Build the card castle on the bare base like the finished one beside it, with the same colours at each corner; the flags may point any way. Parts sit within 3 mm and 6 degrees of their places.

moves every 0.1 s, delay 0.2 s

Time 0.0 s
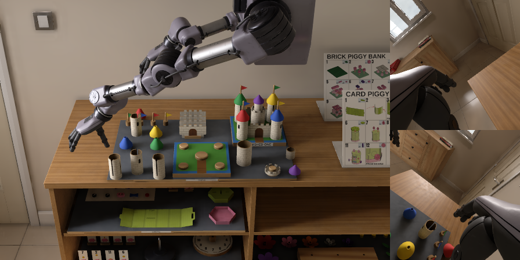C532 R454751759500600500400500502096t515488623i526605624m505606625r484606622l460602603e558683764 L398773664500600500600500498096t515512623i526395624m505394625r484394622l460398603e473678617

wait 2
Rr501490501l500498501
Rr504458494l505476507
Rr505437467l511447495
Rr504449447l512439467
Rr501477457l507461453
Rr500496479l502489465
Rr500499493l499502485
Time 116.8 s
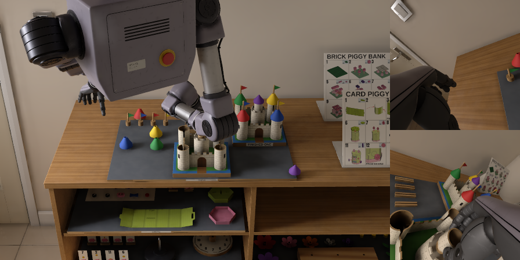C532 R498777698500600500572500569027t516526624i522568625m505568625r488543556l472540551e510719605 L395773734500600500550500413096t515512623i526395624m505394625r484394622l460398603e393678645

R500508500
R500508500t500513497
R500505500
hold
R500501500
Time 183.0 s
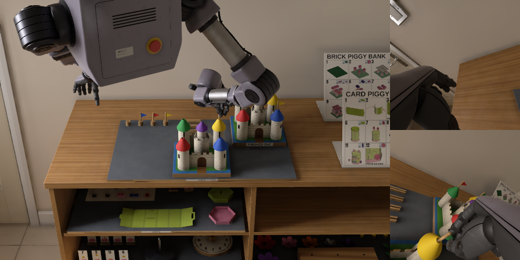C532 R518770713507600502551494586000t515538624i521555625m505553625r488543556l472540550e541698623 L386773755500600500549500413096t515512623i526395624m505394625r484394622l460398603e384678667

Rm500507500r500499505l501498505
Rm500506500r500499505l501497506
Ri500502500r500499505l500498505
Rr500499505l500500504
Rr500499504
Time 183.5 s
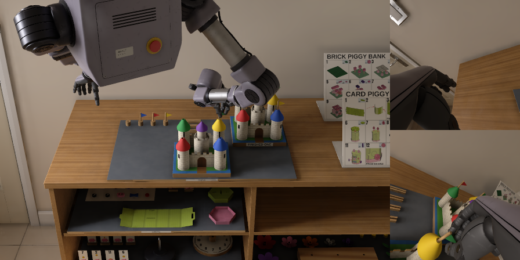C532 R518770713507600502551494586013t515532624i522560625m505560625r488542561l473537556e541698623 L386773755500600500549500413096t515512623i526395624m505394625r484394622l460398603e384678667

Rr500499503l500500502
R499493500
R498481501
R491477508500498500500
R477483520500494500500
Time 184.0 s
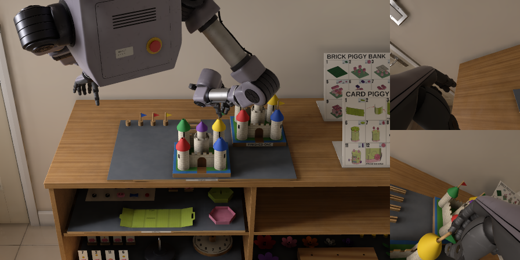C532 R518769713507600502551494586014t515532624i522561625m505561625r489540566l473537559e542697624 L386773755500600500549500413096t515512623i526395624m505394625r484394622l460398603e384678667

R463495529500492501500
R458509534499491502500
R458518534499490502500
R458521534500490501500
R458522533500491501500
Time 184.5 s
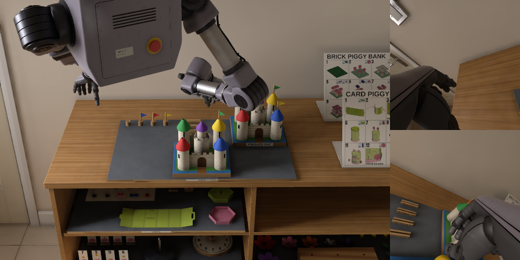C532 R505764725506600502542495591014t515532624i522561625m505561625r489540566l473537559e532707630 L386773755500600500549500413096t515512623i526395624m505394625r484394622l460398603e384678667

R458522533500491501500
R459523534499490502500
R459523533499490502500
R459522534500491501500
R459522533500491501500
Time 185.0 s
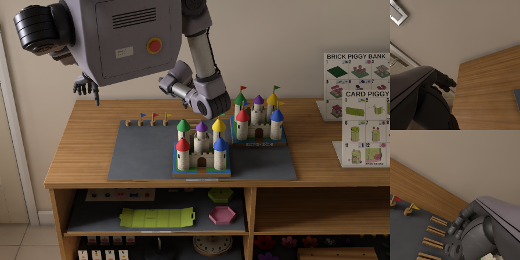C532 R482776744503600502525498597014t515532624i522561625m505561625r489540566l473537559e505720643 L386773755500600500549500413096t515512623i526395624m505394625r484394622l460398603e384678667

R460522533499491502500
R462521532499491502500
R468518526500493501500
R475514519500495501500
R485509512500496501500
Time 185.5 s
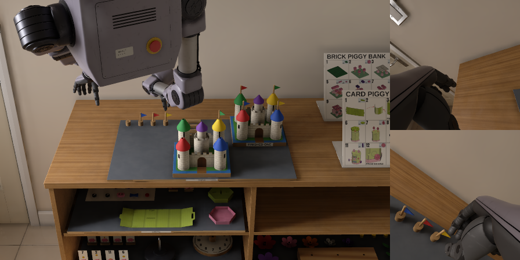C532 R458789764500600500506500600014t515532624i522561625m505561625r489540566l473537559e480720666 L386773755500600500549500413096t515512623i526395624m505394625r484394622l460398603e384678667

R494504506
R500501501500500500500
hold
hold
R497511503
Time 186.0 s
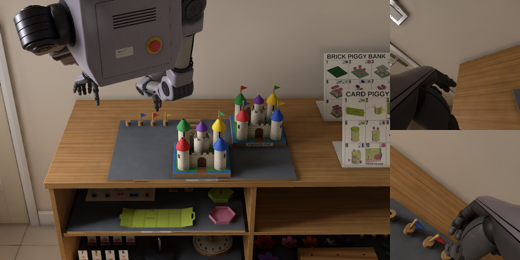C532 R452793768500600500501500600014t515532624i522561625m505561625r489540566l473537559e477719671 L386773755500600500549500413096t515512623i526395624m505394625r484394622l460398603e384678667

R493522506
R493524505
R497520502
R501513499
hold
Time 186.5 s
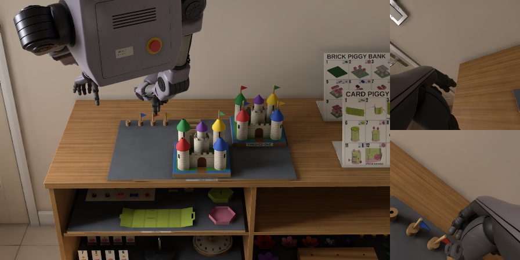C532 R450800770500600500501500600014t515532624i522561625m505561625r489540566l473537559e473716676 L386773755500600500549500413096t515512623i526395624m505394625r484394622l460398603e384678667

hold
hold
Rt500503500i500498500m500497500
R500500500t500505500i500496500m500496500
Rm500496500
Rt500505500i500496500m500496500
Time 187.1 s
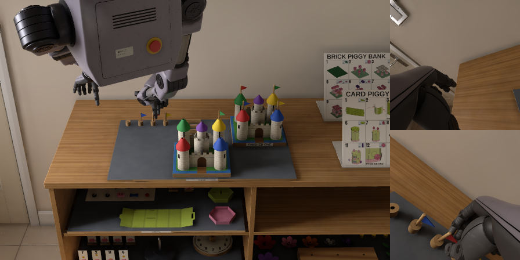C532 R450803770500600500502500600011t515534624i522560625m505560625r489540566l473537559e472715678 L386773755500600500549500413096t515512623i526395624m505394625r484394622l460398603e384678667

Rt500504500i500496500m500496500
Rt500504500i500496500m500496500
Rt500504500i500496500m500495500
Rt500501500i500499500m500500499
Rt501507498i500498499m500498499r500500499l500500499
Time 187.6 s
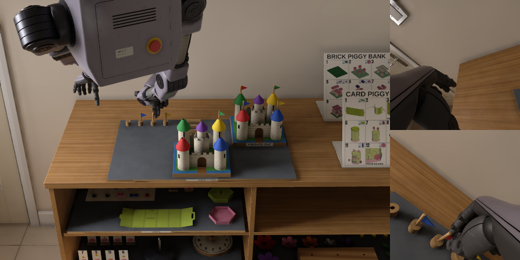C532 R450803770500600500502500600000t515539624i521555625m505554625r489540566l473537559e472715678 L386773755500600500549500413096t515512623i526395624m505394625r484394622l460398603e384678667

Rt502513494i500495497m500496497r500500497l500500498
Rt502516494i499493497m500493497l500500497
Rt501514494r500500497
R500494500i499492497m500493497r500500497l500500498
R500482500l500500498
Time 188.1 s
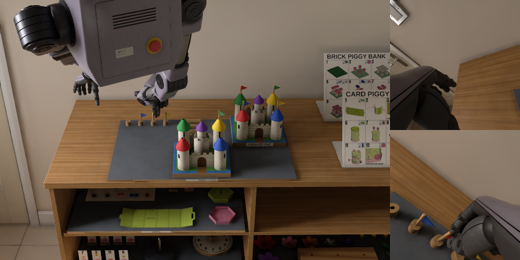C532 R450803770500600500502500600000t515542624i521554625m505553625r489540563l473537557e472715678 L386773755500600500549500413096t515512623i526395624m505394625r484394622l460398603e384678667

R502470497500499499500r500500497l500500498
R506460490501498499500r500501497l500500498
R513459479501497500500
R521464468500496500500r500501498l500501498
R526469461501495499500
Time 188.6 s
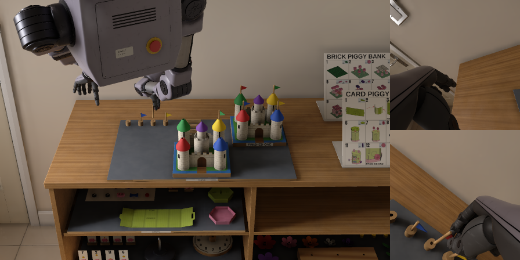C532 R452788767500600501500499600000t515542624i521554625m505553625r488541558l473537554e480720666 L386773755500600500549500413096t515512623i526395624m505394625r484394622l460398603e384678667

R528472457501494499500
R529475456501493499500r500501499l500501499
R528477457501494499500
R528477457501494499500
R529477457501494500500
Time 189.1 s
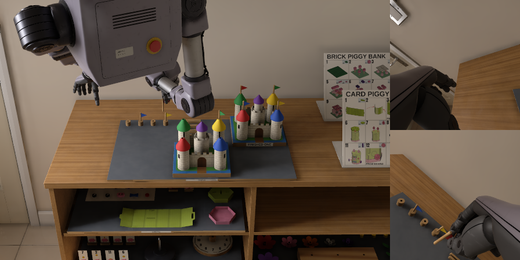C532 R464773747501600503490497599000t515542624i521554625m505553625r488541557l473538552e496722646 L386773755500600500549500413096t515512623i526395624m505394625r484394622l460398603e384678667

R530479457501494500500r500501499l500501499
R528483458501494500500
R522491465501495500500
R516502475501496500500
R509506486
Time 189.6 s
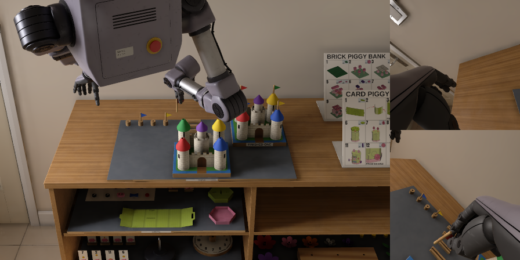C532 R479762724501600506479494598000t515542624i521554625m505553625r488543556l472540551e521712625 L386773755500600500549500413096t515512623i526395624m505394625r484394622l460398603e384678667

R504504494
hold
hold
hold
R500501500500500499500
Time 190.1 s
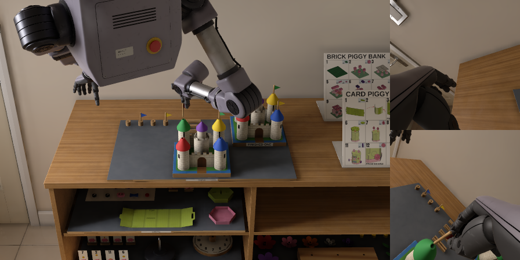C532 R484763717501600507476493597000t515542624i521554625m505553625r488543555l472540551e528706619 L386773755500600500549500413096t515512623i526395624m505394625r484394622l460398603e384678667

R501504500500500498500
R501505500500500498500
R500506500
R500506499
R500506499
R500506500
